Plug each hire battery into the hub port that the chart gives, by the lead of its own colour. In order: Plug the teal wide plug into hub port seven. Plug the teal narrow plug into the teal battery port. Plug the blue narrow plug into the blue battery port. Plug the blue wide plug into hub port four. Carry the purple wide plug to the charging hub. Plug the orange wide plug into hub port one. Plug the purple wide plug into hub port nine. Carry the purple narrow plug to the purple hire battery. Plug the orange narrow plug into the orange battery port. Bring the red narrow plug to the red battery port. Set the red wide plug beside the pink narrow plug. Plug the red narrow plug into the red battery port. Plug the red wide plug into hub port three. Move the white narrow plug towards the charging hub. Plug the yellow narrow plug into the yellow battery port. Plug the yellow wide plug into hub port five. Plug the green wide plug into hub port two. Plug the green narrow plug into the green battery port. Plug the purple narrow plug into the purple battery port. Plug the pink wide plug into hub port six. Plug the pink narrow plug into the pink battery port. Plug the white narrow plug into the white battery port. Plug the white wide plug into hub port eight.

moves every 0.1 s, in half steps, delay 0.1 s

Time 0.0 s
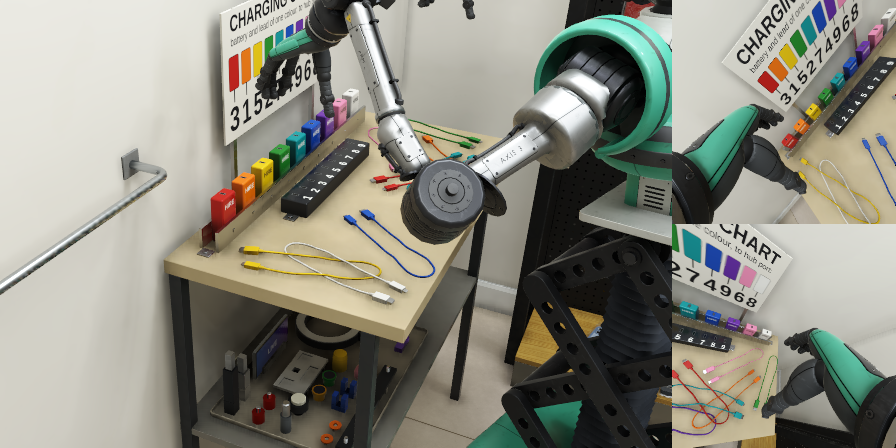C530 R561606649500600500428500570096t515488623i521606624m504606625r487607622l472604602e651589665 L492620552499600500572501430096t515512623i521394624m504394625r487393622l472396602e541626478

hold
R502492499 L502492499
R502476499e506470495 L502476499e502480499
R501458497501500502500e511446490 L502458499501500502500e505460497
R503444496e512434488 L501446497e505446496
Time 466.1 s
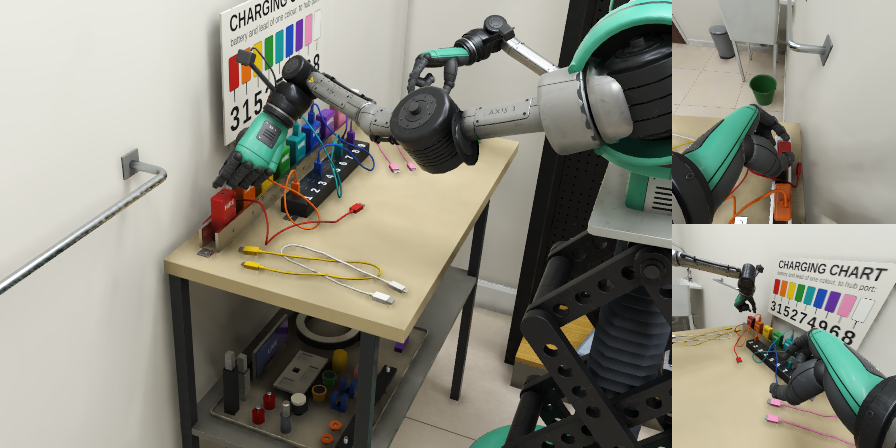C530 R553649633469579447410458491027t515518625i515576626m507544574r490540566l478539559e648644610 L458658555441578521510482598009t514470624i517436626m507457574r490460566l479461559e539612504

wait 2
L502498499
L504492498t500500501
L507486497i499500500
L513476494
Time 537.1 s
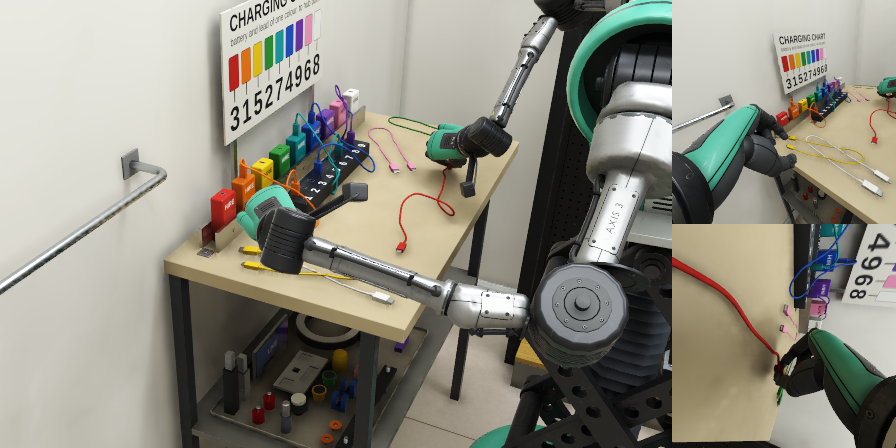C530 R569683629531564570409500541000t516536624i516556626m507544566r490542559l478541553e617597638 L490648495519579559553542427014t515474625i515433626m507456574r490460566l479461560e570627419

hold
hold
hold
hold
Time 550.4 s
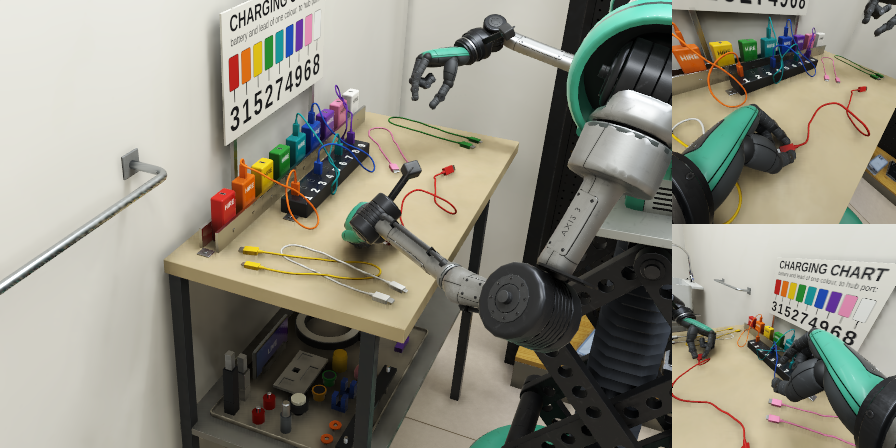C530 R553649633470579446410458490014t515526624i515567626m506543574r490540566l479539559e658633620 L531686556550574545566501425003t516468625i516444626m507456569r490459561l479460555e564642445

L482500508500536500500
L482500508500536500500
L482500508500534500500
L482500508500534500500
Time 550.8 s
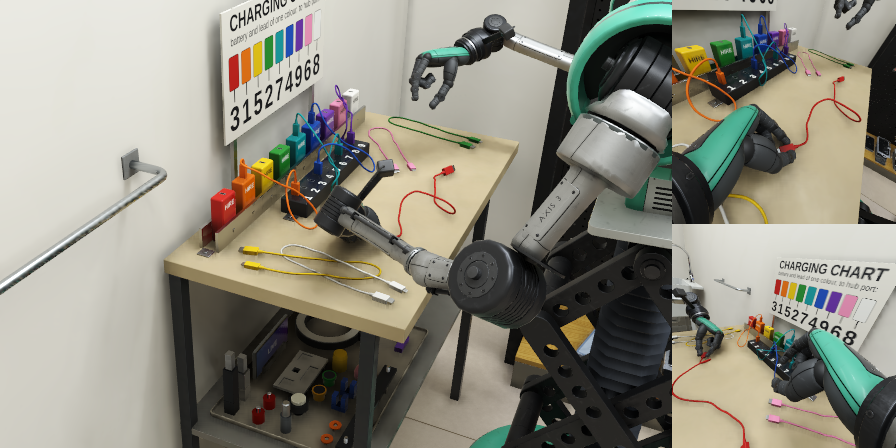C530 R553649633470579446410458490014t515526624i515567626m506543574r490540566l479539559e658633620 L527686557562574528541500409003t516468625i516444626m507456569r490459561l479460555e556641455

L484500509501536502500
L484500509501536502500
L484500507498534501500
L484500507498534501500
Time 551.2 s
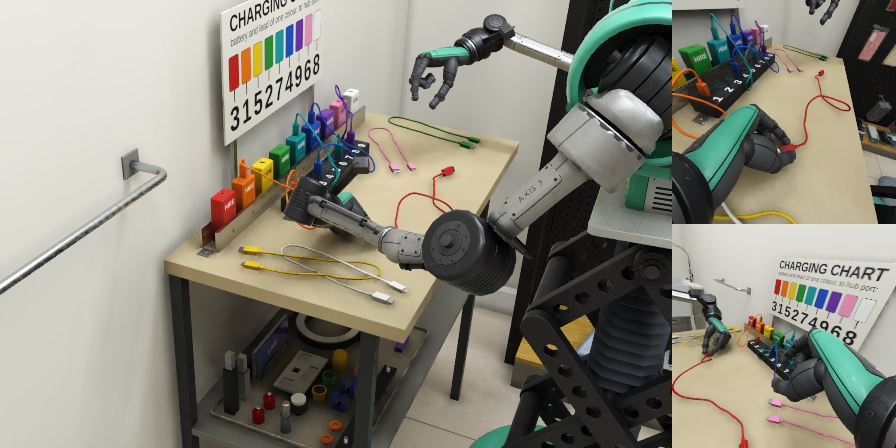C530 R553649633470579446410459490014t515526624i515567626m506543574r490540566l479539559e658633620 L524686558566574511516501401003t516468625i516443626m507456569r490459561l479460555e549637468

L486500508499534503500
L493498505500522515500
L501496502502508530500
L505494496504500538500
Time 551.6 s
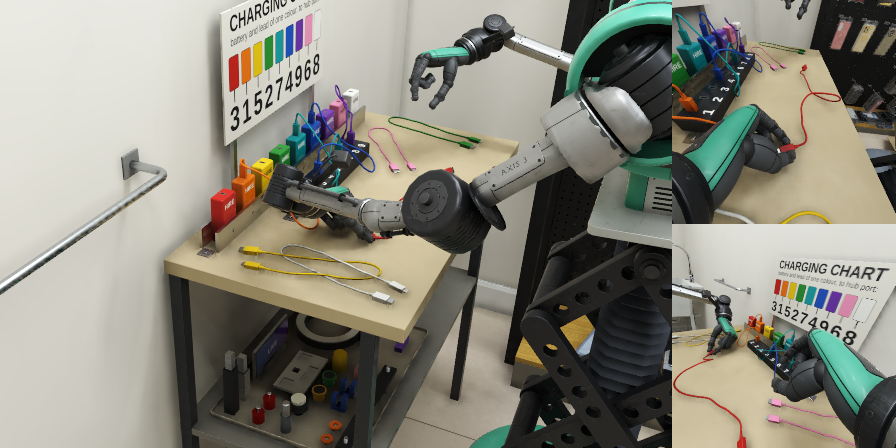C530 R553649633470579446410459490014t515526624i515567626m506543574r490540566l479539559e658633620 L521686559564577496494500400003t516468625i516443626m507456569r490459561l479460555e544631480

L507494497504498538500
L508496499502500539500
L507496501501500537500e503500453
L506498499503500536500
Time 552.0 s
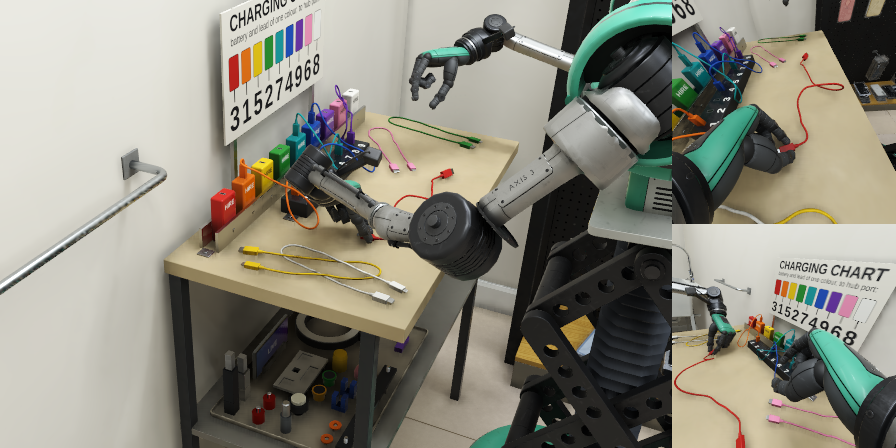C530 R553648633470579446410458490014t515526624i515567626m506543574r490540566l479539559e658633620 L522685559541591498494500400003t516468625i516443626m507456569r490459561l479460555e545634468

L508498499503500536500
L508498499504500538500
L508498499504500538500
L508500499503500536500
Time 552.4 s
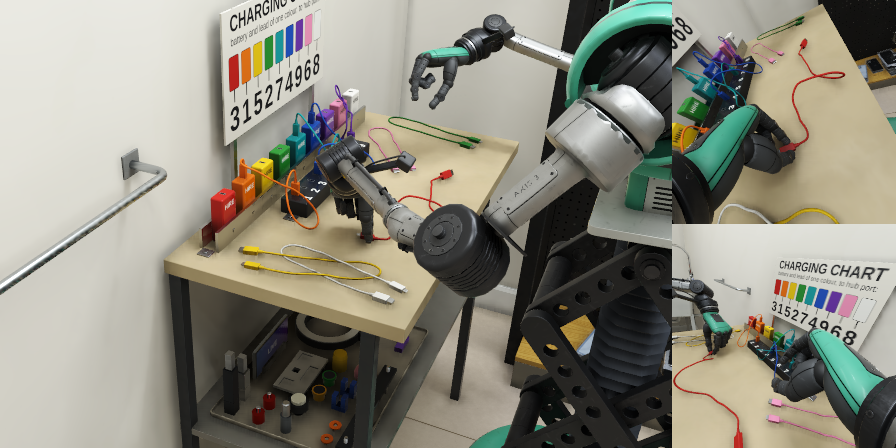C530 R553649633470579446410458490014t515526624i515567626m506543574r490540566l479539559e658633620 L522685559514599499494500400003t515468625i516443626m507456569r490459561l479460555e546634460

L508500499503500536500
L506500499504500538500
L506502499504500538500
L508502499503500536500
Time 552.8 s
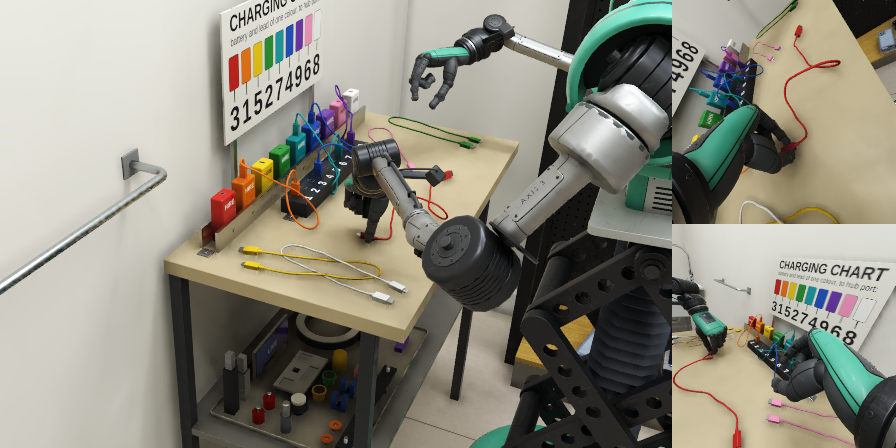C530 R553649633470579446410458490014t515526624i515567626m506543574r490540566l479539559e658633620 L522685559487599501494500400003t515468625i516443626m507456569r490459561l479460555e549635454

L508502499503500536500
L506504499502500539500
L506504499503500536500
L504502500501500522500
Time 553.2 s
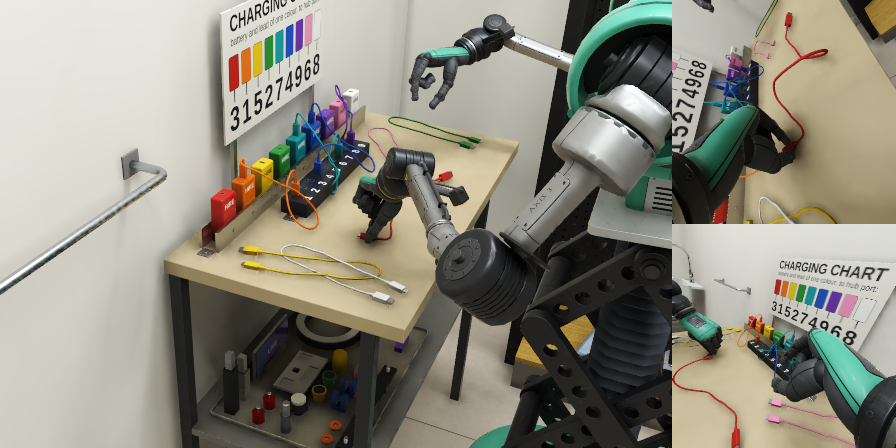C530 R553649633470579446410458490014t515526624i515567626m506543574r490540566l479539559e658633620 L523685559461592503493500400003t515468625i516443626m507456569r490459561l479460555e553638451

L502502499500500509500
hold
hold
hold
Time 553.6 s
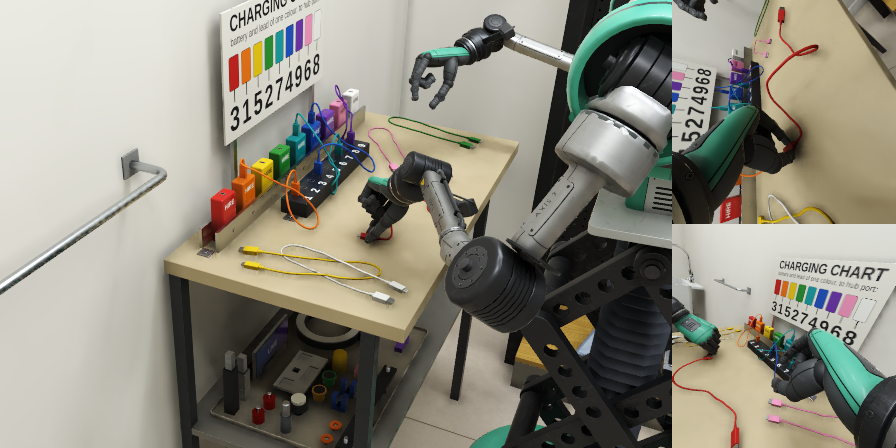C530 R553649633470579446410458490014t515526624i515567626m506543574r490540566l479539559e658633620 L523685559452588503493500400003t515468625i516443626m507456569r490459561l479460555e555639450

hold
hold
hold
R500500500 L500502500500500515500
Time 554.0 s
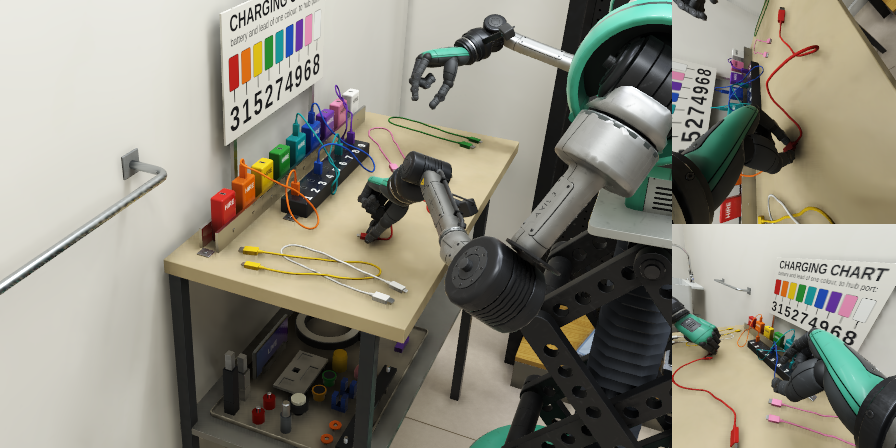C530 R553649633470579446410458490014t515526624i515567626m506543574r490540566l479539559e658633620 L523685559452588503493500400003t515468625i516443626m507456569r490459561l479460555e555639450

L504504498502500530500t501496499i500504499
L508506499503500536500i500503499r500500501l500500501
L506508499504500538500t501497499m500500501
L507508501502500539500
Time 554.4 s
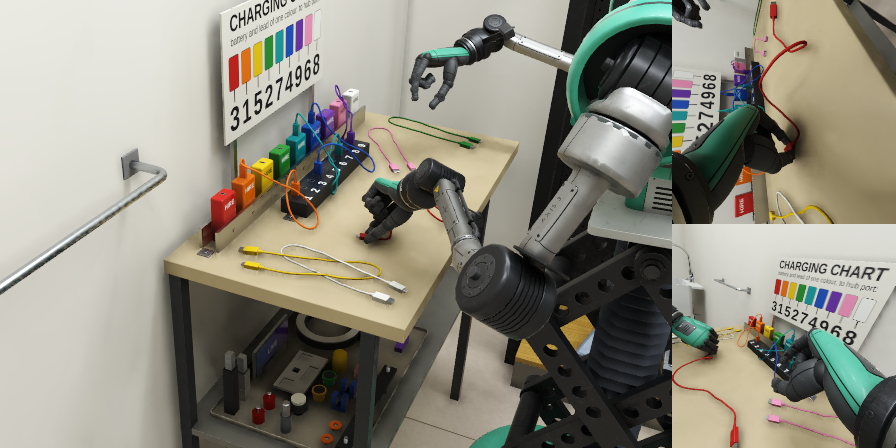C530 R553649633470579446410459490014t515526624i515567626m506543574r490540566l479539559e658633620 L523685559438578504493500400003t515468625i516443626m507456569r490459561l479460555e560642449

L507508501503500536500r500500501l501500501
L504508500502500523500m500500501
hold
L500504500t501497499m500500501r500500501
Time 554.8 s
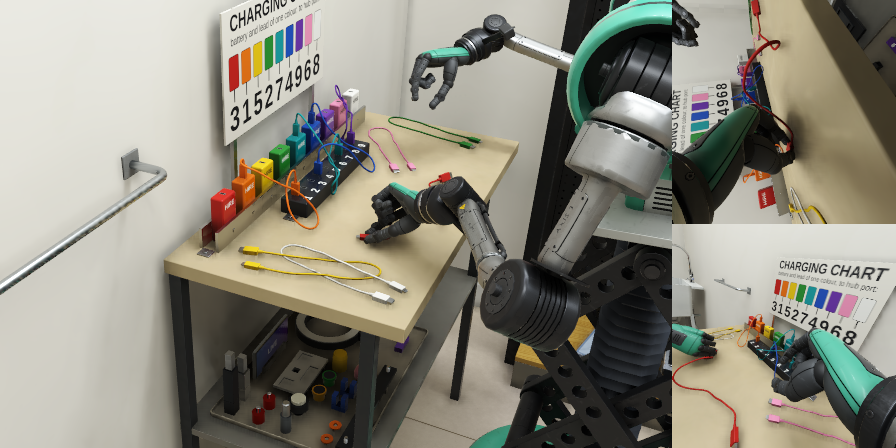C530 R553649633470579446410458490014t515526624i515567626m506543574r490540566l479539559e658633620 L524686559421561505493500400003t515468624i516443626m507456570r490459562l479460556e567645449

Ll500501501
hold
hold
L500506500
L500508500
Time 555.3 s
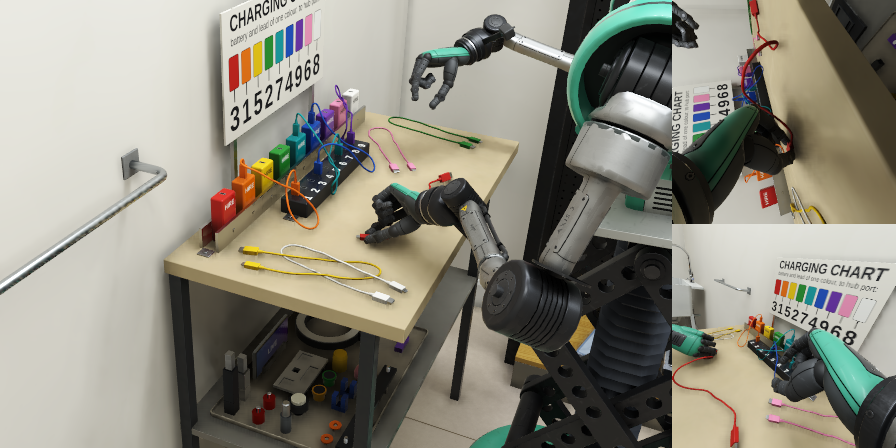C530 R553649633470579446410458490014t515526624i515567626m506543574r490540566l479539559e658633620 L524686559421561505493500400003t515468624i516444626m507456571r491459563l479461557e567646449

hold
hold
Lt502490498i501507498
Lt503481494i503515494m500500499r499500499l500499499
L499498498t504472489i505524489m500500497r499500497l500500498
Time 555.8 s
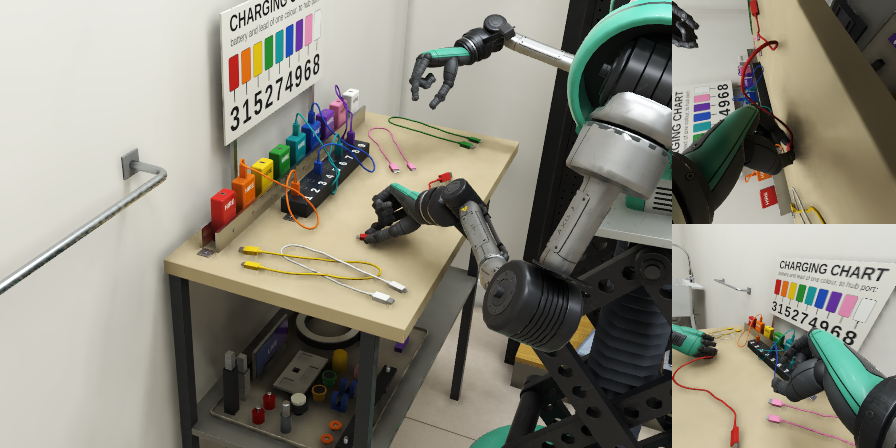C530 R553649633470579446410458490014t515526624i515567626m506543574r490540566l479539559e658633620 L524686559421560506493500400003t515468624i516444625m507456571r491459563l479461557e567646449

L501488497t504472489i505526488l501499498
L500480500m500500497r500500497l501499498
L500478500t503481493i504519492m500500497r500499497l501499498
L500474500t502488496i502512495m500500497l500500498
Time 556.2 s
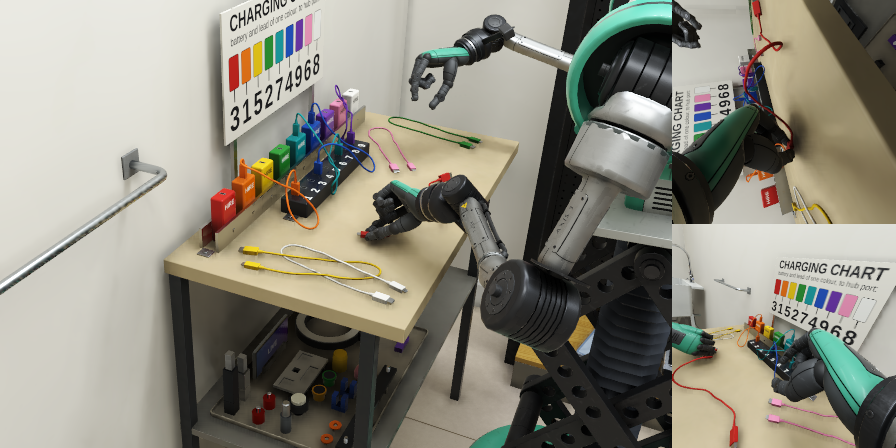C530 R553649633470579446410459490014t515526624i515567626m506543574r490540566l479539559e658633620 L524684559421561505493500400001t515466624i516444626m507456568r490459560l479460555e567645449

L500470500m500500497r500499497l500500498
L498480501t504489497i496513495m500500497l500500498
Lt505488496i501513495m500499498r500499498l500499498
hold
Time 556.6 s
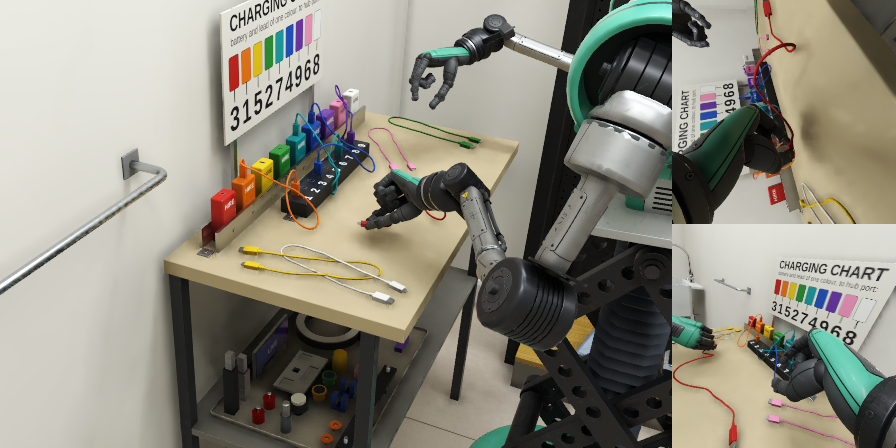C530 R553649633470579446410458490014t515526624i515567626m506543574r490540566l479539559e658633620 L524679559421561505493500400001t515466624i516443626m507456564r490458557l479459552e565644448

hold
hold
hold
hold
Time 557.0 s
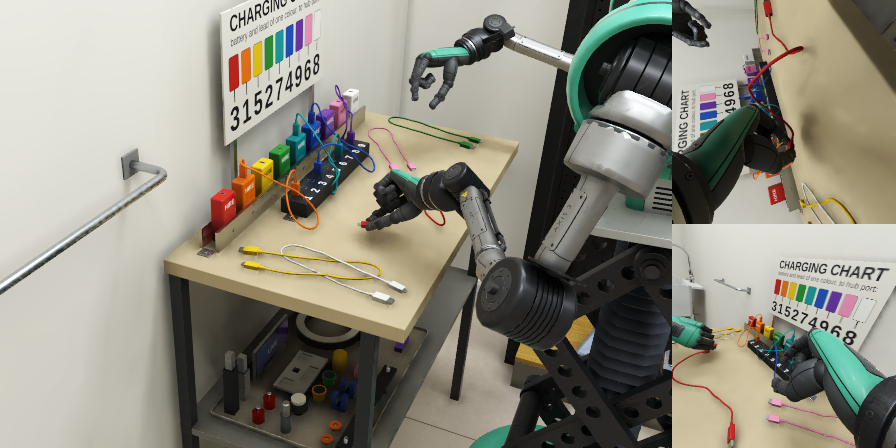C530 R553649633470579446410458490014t515526624i515567626m506543574r490540566l479539559e658633620 L524679559421561505493500400002t517466624i517444626m507455563r490458556l478459551e565644448

hold
hold
L502498499
hold
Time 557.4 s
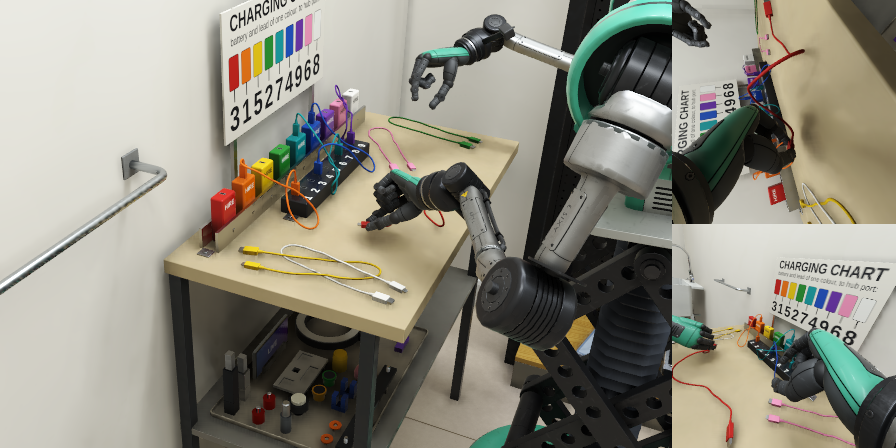C530 R553649633470579446410458490014t515526624i515567626m506543574r490540566l479539559e658633620 L524679559421561505493500400002t517466624i517444626m507455563r490458556l478459551e565644448

hold
hold
hold
L490502507500498500500
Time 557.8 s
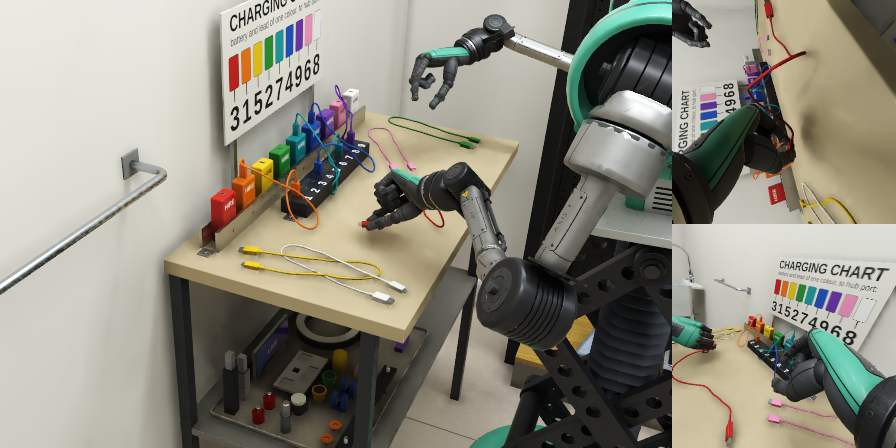C530 R553649633470579446410458490014t515526624i515567626m506543574r490540566l479539559e658633620 L524679559421561505493500400002t517466624i517444626m507455563r490458556l478459551e565644448

L479504516500494500500
L469508529500490500500
L464516533500488500500
L469520529500490500500t501486496i501514495r500499499
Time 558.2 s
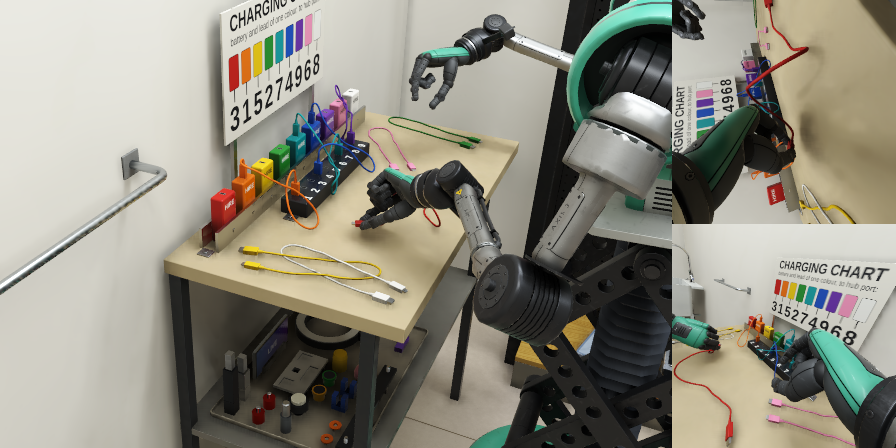C530 R553649633470579446410458490014t515526624i515567626m506543574r490540566l479539559e658633620 L520680562421561502497500400002t517466624i517444626m507455563r490458556l478459551e565646453

L479522518500492500500t501483495i501516494
L491518509t501486496i501514495
L499512503t501488496i502513495
L502506499
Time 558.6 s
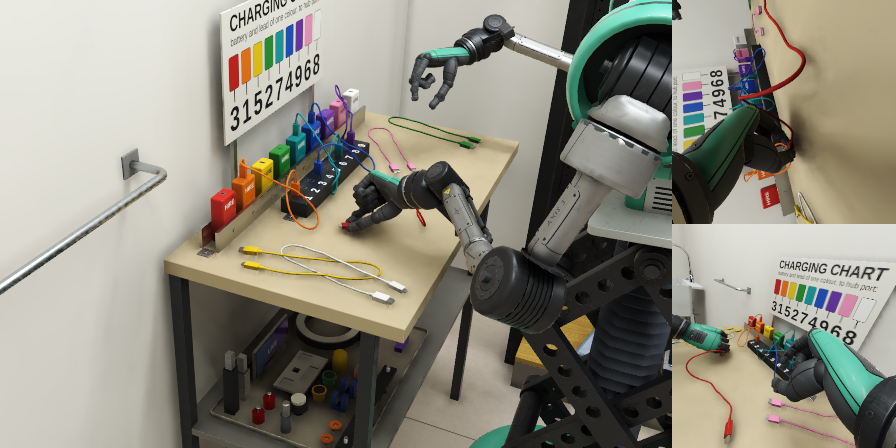C530 R553649633470579446410459490014t515526624i515567626m506543574r490540566l479539559e658633620 L515684566421561497503500400002t517466624i516443626m507455563r490457556l478459551e566647460

hold
L500500500i502512496
hold
Lt501490497i502509497
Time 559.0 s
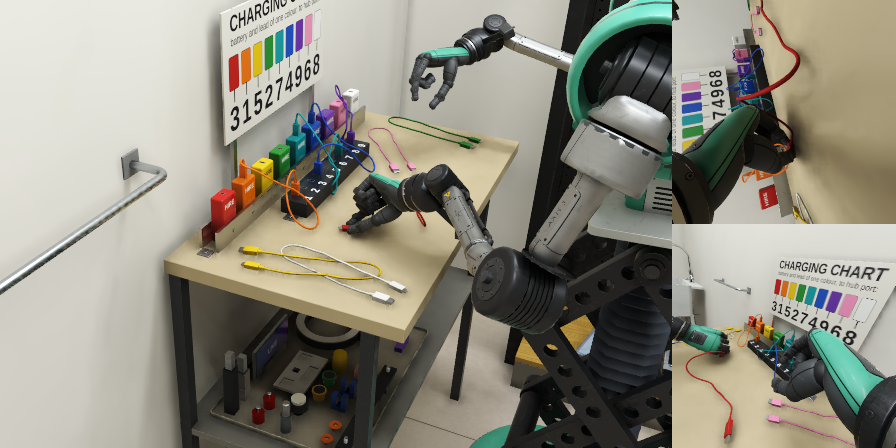C530 R553649633470579446410459490014t515526624i515567626m506543574r490540566l479539559e658633620 L515686566421561497503500400002t517467624i516444626m507455563r490457556l478459551e566648460

Lt500497499i500504499
Lt500501500i500500499
Lt500502500i500499500
Lt500502500i500498500
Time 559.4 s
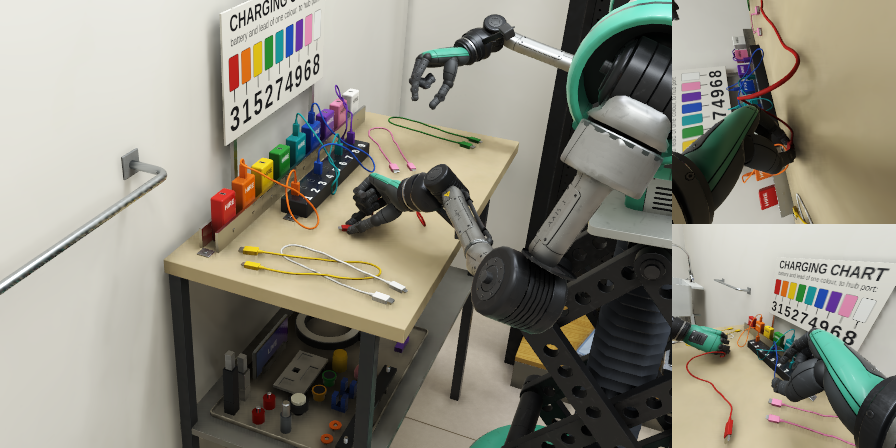C530 R553649633470579446410458490014t515526624i515567626m506543574r490540566l479539559e658633620 L515686566421561497503500400003t517467624i516443626m507455563r490457556l478459551e566648460

Lt500502500
Lt500502500i499498500
Lt500501500i499496500m500500502r500501502l500501501
Lt499499500m500499504r500502506l501503503
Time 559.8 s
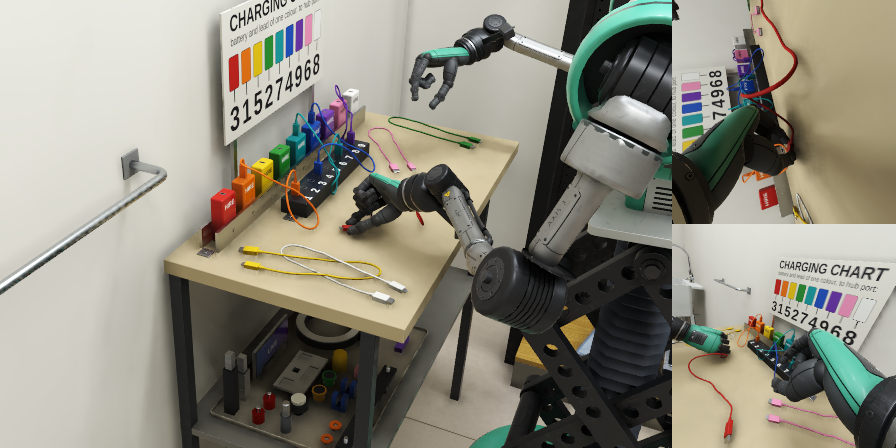C530 R553649633470579446410458490014t515526624i515567626m506543574r490540566l479539559e658633620 L515686566421561497503500400007t517470624i516441626m507455563r490457556l478459551e566648460

Lm500501504r500501504l501502505
Lm499502507r500503504
Lr500502503l500500502
Lm500500505r500501503l500500502
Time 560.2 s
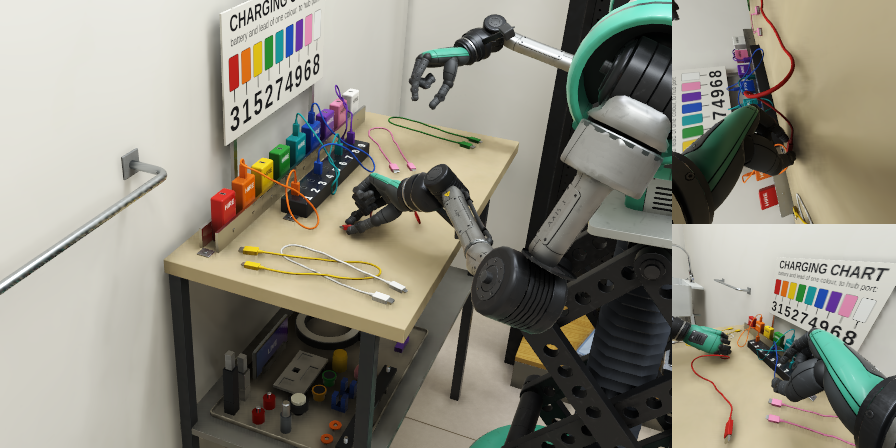C530 R553649633470579446410458490014t515526624i515567626m506543574r490540566l479539559e658633620 L515686566421561497503500400008t516469624i515437626m507456568r490459561l479461555e566648460

Lm500500502
Ll500500502
L500502500r500499501
L500506500r500499501
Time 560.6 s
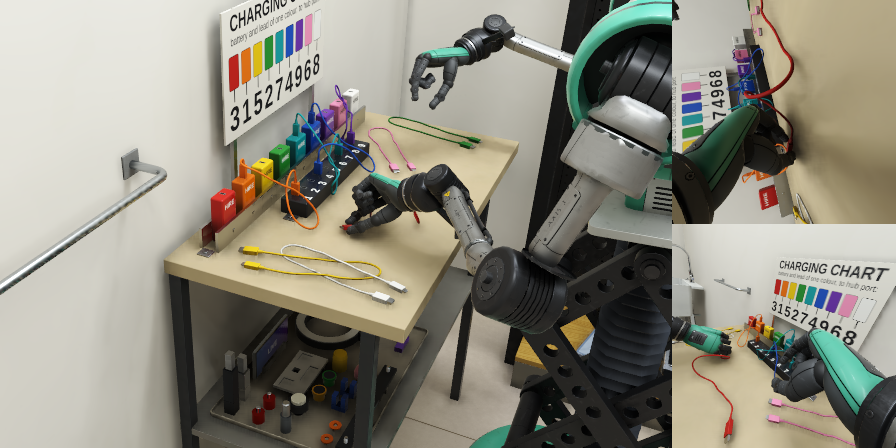C530 R553649633470579446410458490014t515526624i515567626m506543574r490540566l479539559e658633620 L515686566421561497503500400007t516469624i515437626m506457573r490460564l478461558e566648460

L500508500
L502508499
L501508497i500501499
hold
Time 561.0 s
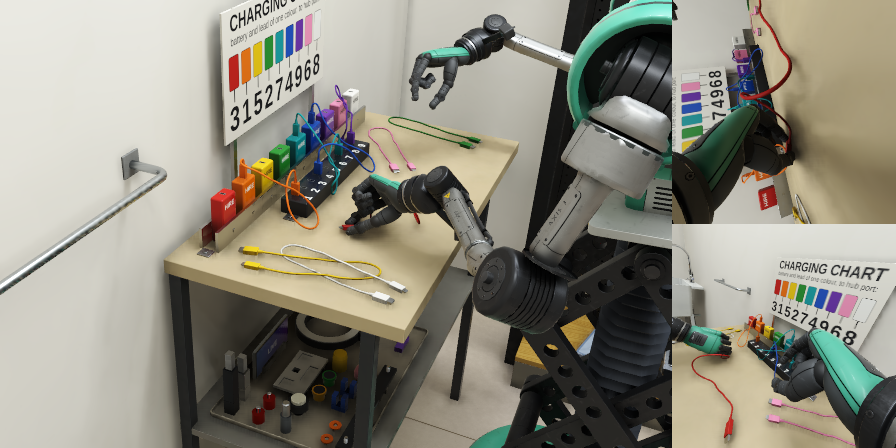C530 R553649633470579446410458490014t515526624i515567626m506543574r490540566l479539559e658633620 L515686566421561498503500400007t515469624i515437626m506457573r490459564l478461558e566648460

Lt501499500
hold
Lt501497500i500503500m500500502r500500502l501500501
Lt501495500i501505500
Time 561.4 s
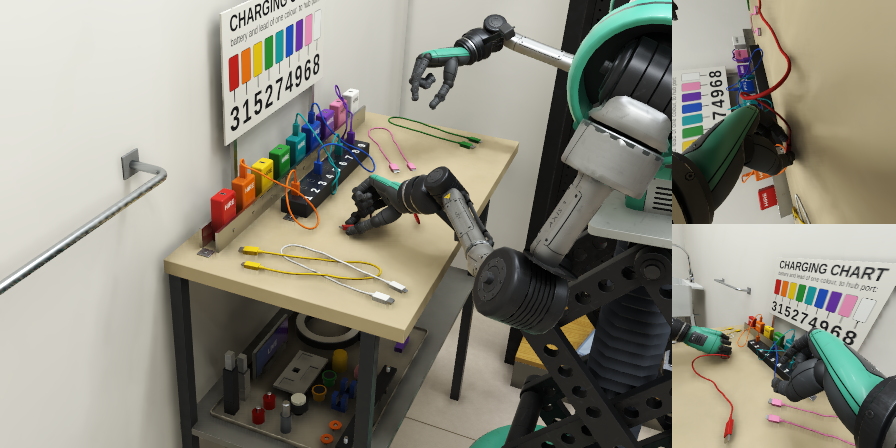C530 R553649633470579446410458490014t515526624i515567626m506543574r490540566l479539559e658633620 L515686566421561498503500400007t514469624i515437625m506457573r490459564l478461558e566648460

hold
L499508498t501495500i501507500
Lt501495500i501507500
Lt501496499i501507498
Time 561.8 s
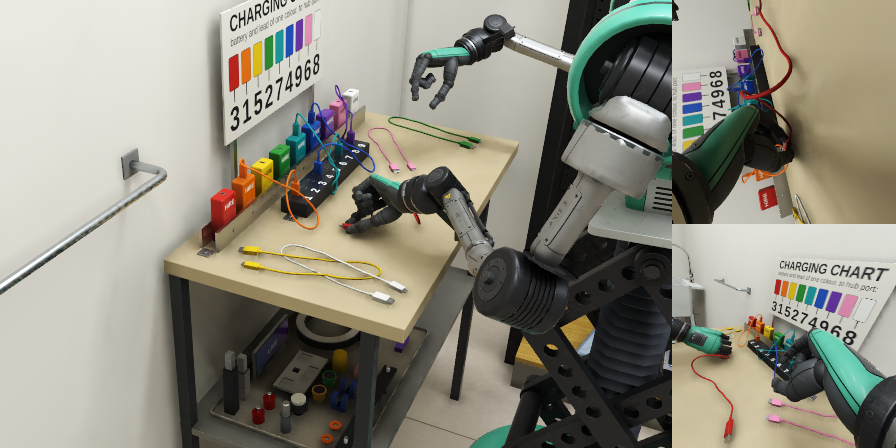C530 R553649633470579446410458490014t515526624i515567626m506543574r490540566l479539559e658633620 L515686566421561498503501400003t515465625i515438626m506457575r490459566l479461559e566648460

Lt502486495i503516494m500500497r500500498l500500498
Lt503476490i505525489r500500497
Lt503474488i505528487m500500497l501500497
L500498496t503474489i506529487m500500497r500500497
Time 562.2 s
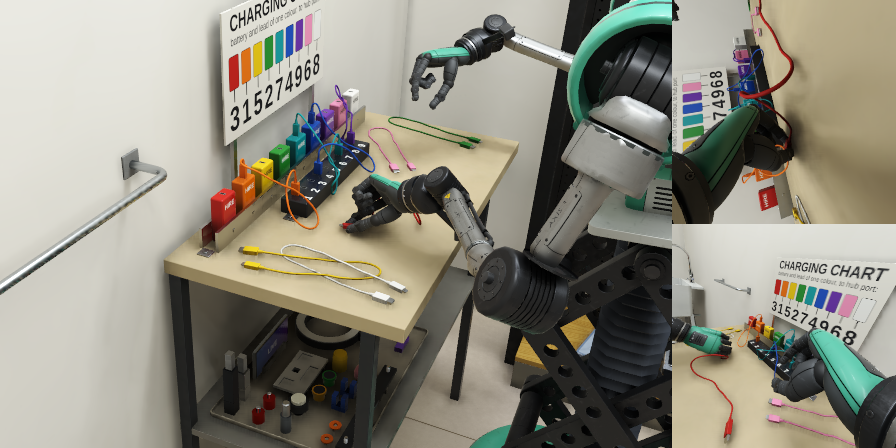C530 R553649633470579446410458490014t515526624i515567626m506543574r490540566l479539559e658633620 L515686566421561498503501400000t515463624i515440626m506457572r490459565l479461558e566648460

L500490496t503475489m500500497r500500497l501499497
L499482498m500500497e488492497
L500478500t502481493i504521492m500500497r499500497l500500498
L500474500t501488496i502514495m500500497l500500498
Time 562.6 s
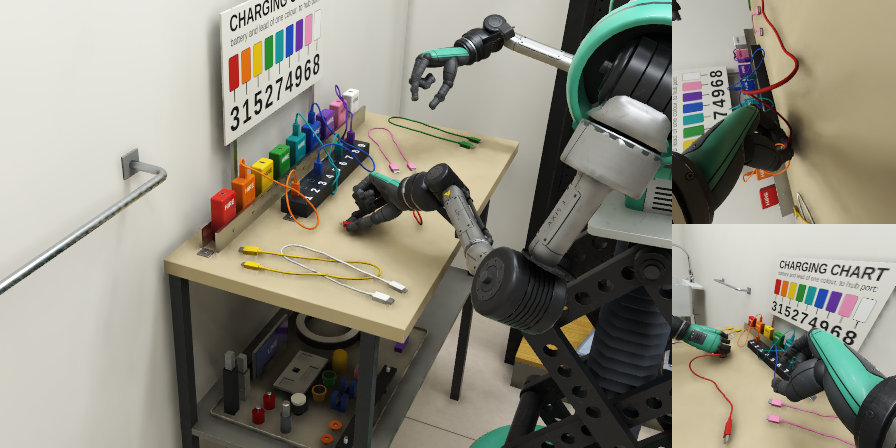C530 R553649633470579446410459490014t515526624i515567626m506543574r490540566l479539559e658633620 L515685566421561497503500400000t515463624i516441626m506456569r491460561l480460555e565647460

L500472500i502514495m500500497r500499497l500500498
L500480500t502488496m500500497r500499497l500499498
Lm500500497
hold
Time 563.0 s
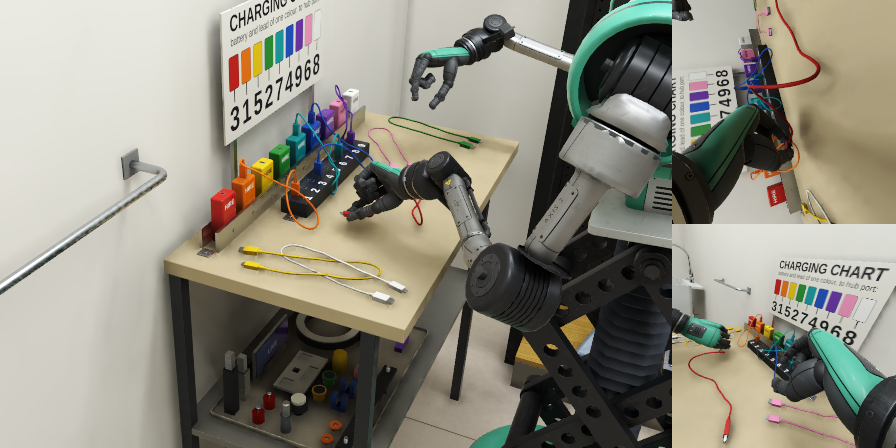C530 R553649633470579446410458490014t515526624i515567626m506543574r490540566l479539559e658633620 L515679566421561497503500400000t514464624i516441626m507456565r490459558l479460552e564646460

Lm500499498r500499499l500499499
hold
hold
L500482500501498497500t502486495r499499499
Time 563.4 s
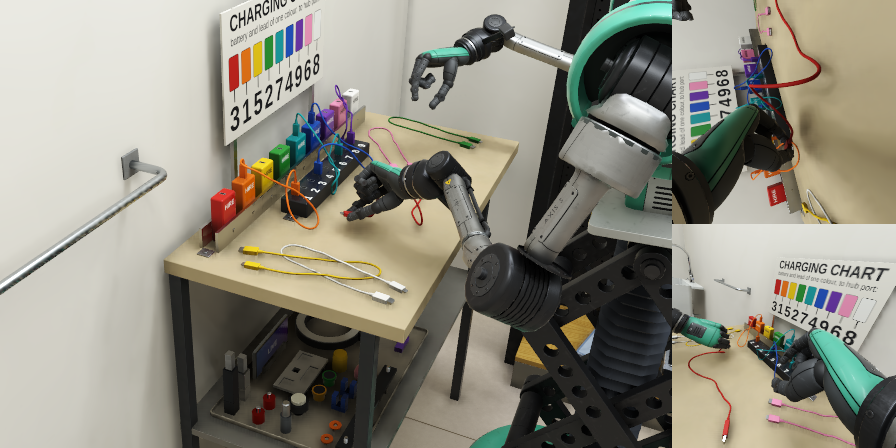C530 R553649633470579446410458490014t515526624i515567626m506543574r490540566l479539559e658633620 L515679566421561497503500400001t514464624i516441626m507455563r490458556l478459551e564646460

L498462501500496496500
L498434501501494493500
L500414500501492488500
L500398500502490486500
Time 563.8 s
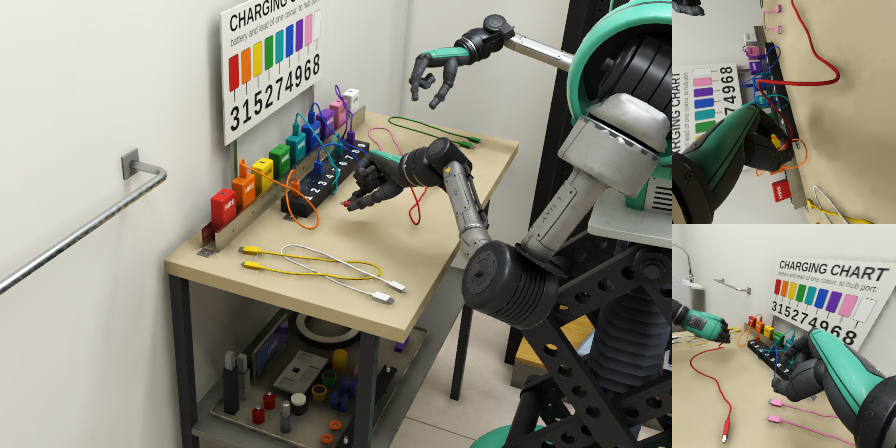C530 R553649633470579446410458490014t515526624i515567626m506543574r490540566l479539559e658633620 L515672566423564496506500400001t515464624i516441626m507455562r490457556l478459551e562646461

L498390501502490486500t503485495i502514495
L498388501501490487500
L497390499501488487500t503482494i503517494
L500404496503486483500t503480492i504520492
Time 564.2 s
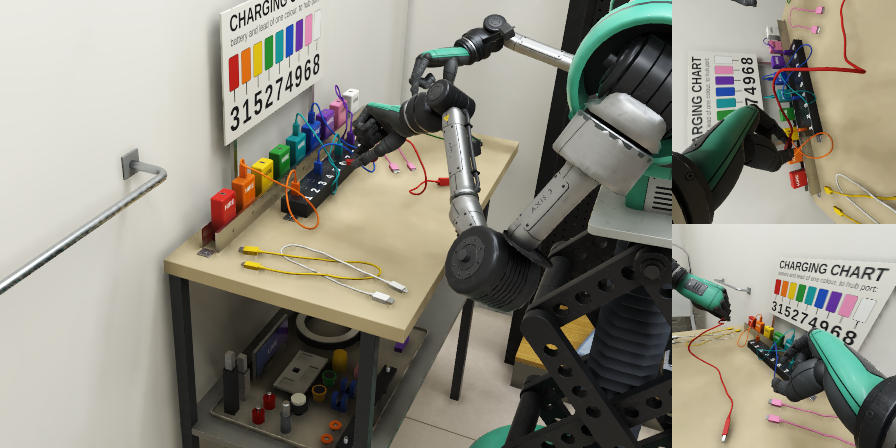C530 R553649633470579446410458490014t515526624i515567626m506543574r490540566l479539559e658633620 L515650566430571492513501401001t515464624i516441626m507455562r489457556l478459551e557643467

L502422490506484480500t502482493i503518493r500499500e479484542
L503446481507482475500t502487496i500513495
L503462472510480474500
L503474468511478471500e489492505
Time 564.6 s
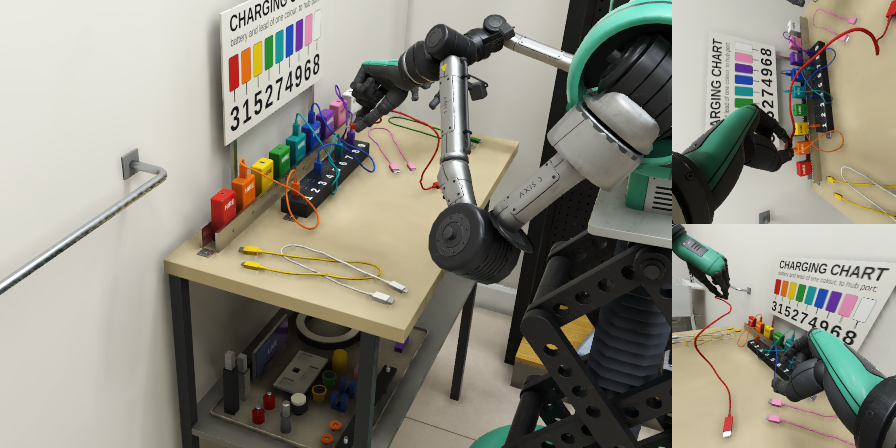C530 R553649633470579446410458490014t515526624i515567626m506543574r490540566l479539559e658633620 L516634564443581488524502403000t515464624i517441626m507455562r490457556l478459551e553640476

L504478470511476471500e484488498
L502478469511476471500t502484495i502514495e487490499
L502478469511478471500t502486495i502512496e487488495
L494480472514478472500e489492496
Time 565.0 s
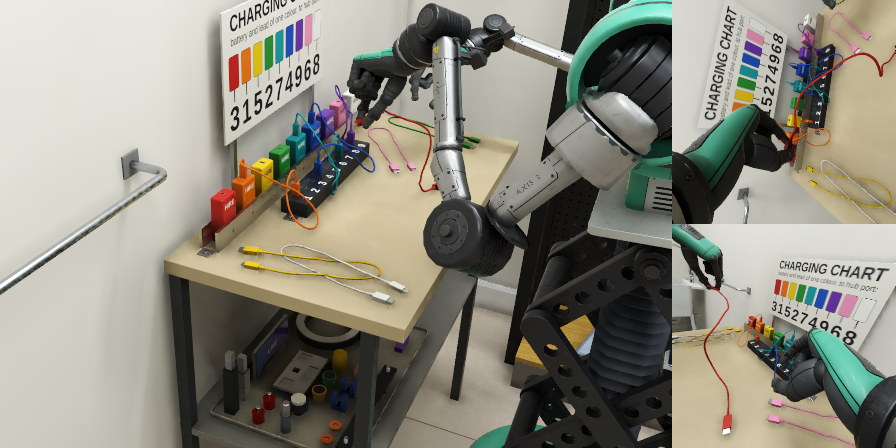C530 R553649633470579446410458490014t515526624i515567626m506543574r490540566l479539559e658633620 L518629557463592488540504409001t515464625i516442626m507455562r490457556l478459551e551639477

L485478476515478474500
L471482480517478473500e497498503
L460480485519478474500e485488491
L453480488520478476500e485488491
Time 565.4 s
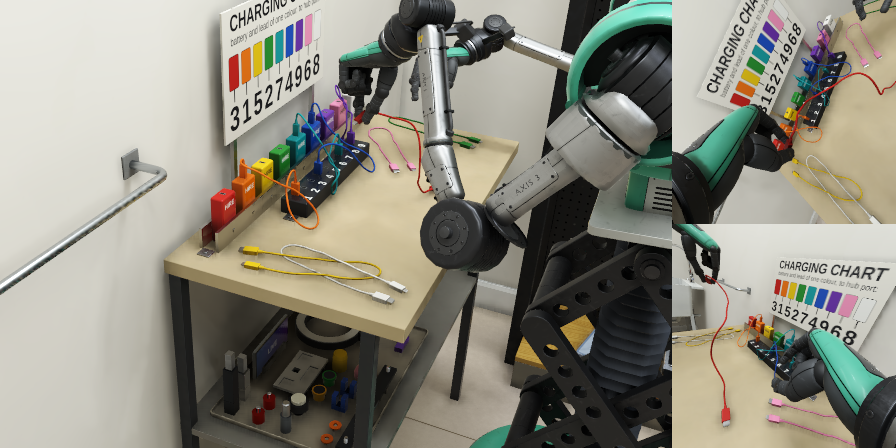C530 R553649633470579446410458490014t515526624i515567626m506543574r490540566l479539559e658633620 L516625552484599494555504417001t515464624i516441626m507455562r490457556l478459551e550637477

L451480489521476478500
L451480489521476478500e495494502
L451482489521478478500e486488489
L446482491523478479500e485486491
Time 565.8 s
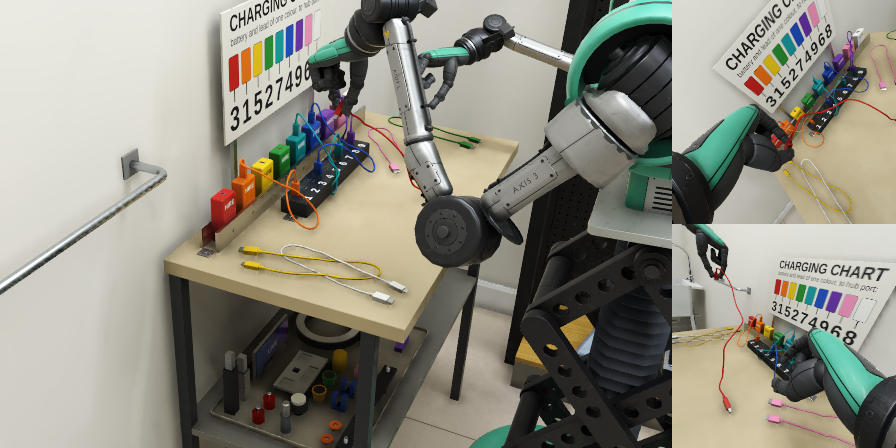C530 R553649633470579446410459490014t515526624i515567626m506543574r490540566l479539559e658633620 L506621550502600508569505428001t515464624i516441626m507455562r490457556l478459551e547635476

L436482493524478481500
L422480502525478482500
L411482506526478484500
L404484510528478485500t502484494i503516494e477474502
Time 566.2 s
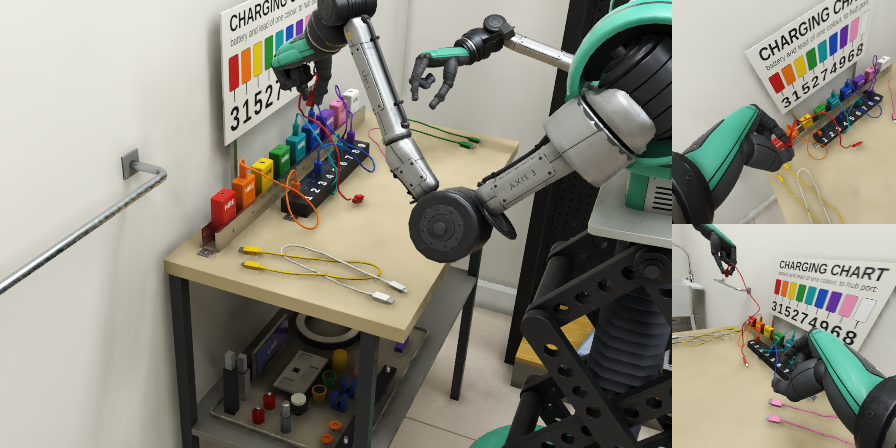C530 R553649633470579446410458490014t515526624i515567626m506543574r490540566l479539559e658633620 L493617550514595527580505441001t515464624i516441626m507455562r490457556l478459551e544632477

L402484510529478487500t502481493i503518493e474470501
L399482509529478487500t502479492i503521492
L405486511527478488500t503476490i504523490e477468512
L417496510524480490500t503474489i505525489e480472500
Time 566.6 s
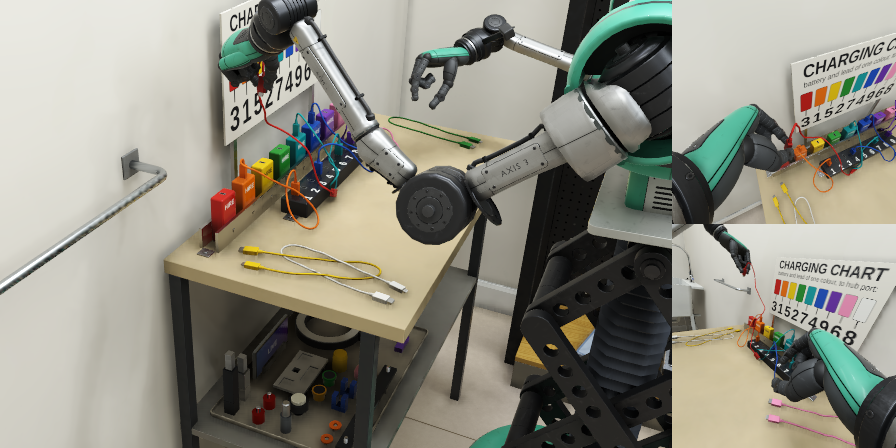C530 R553649633470579446410458490014t515526624i515567626m506543574r490540566l479539559e658633620 L475613552518587546588506453000t515464624i516441626m507455562r490457556l478459551e539626479

L433508508521482493500t503473488i505527488e489484500
L458528503515486495500
L479544503510492498500t504473488
L494556501506494499500t504476490i504524489
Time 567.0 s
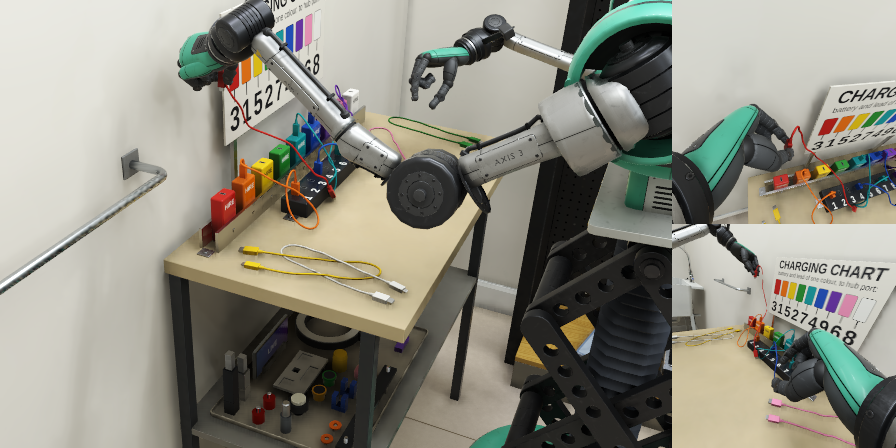C530 R553649633470579446410459490014t515526624i515567626m506543574r490540566l479539559e658633620 L458614555518576563594505467000t515463624i516442626m507455562r490457556l478459551e537622480

L500558500504496500500t503484495i502516494
L502560499504496500500t502487496i501513496
L502560499504496500500
L502560499504496500500
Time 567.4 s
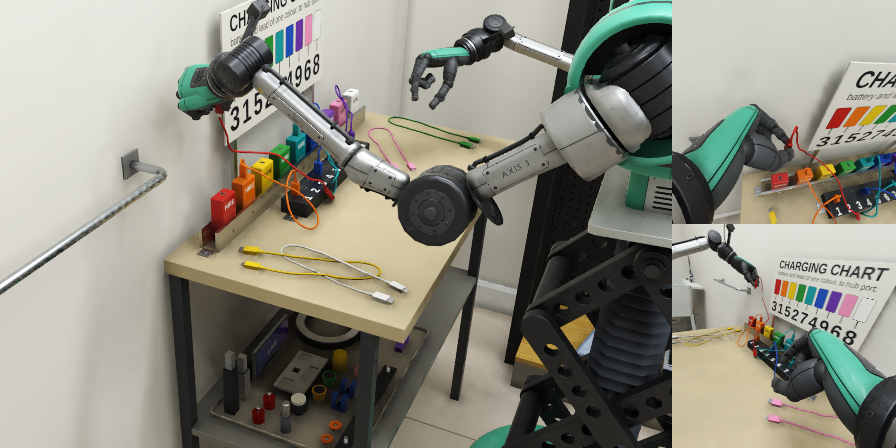C530 R553649633470579446410459490014t515526624i515567626m506543574r490540566l479539559e658633620 L457626555516573566595506470001t515464625i516441626m507455562r490457556l478459551e541628479

L499558498504496498500e512518477
L499560498504498498500e509514476
L501560497504498498500e514516487
L502558499506496499500
